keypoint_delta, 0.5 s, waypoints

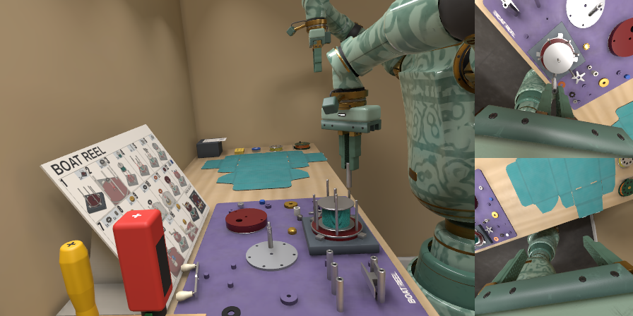R 276 -12 1112, 0 100 0, 19 0 98, 110. L 221 193 642, 0 100 0, -57 0 82, 10. Base. Camera 358, -2 24 97, 100 10 0

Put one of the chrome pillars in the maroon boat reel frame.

R500500500500501500500501500 L498514500505500492495500508 B500500500
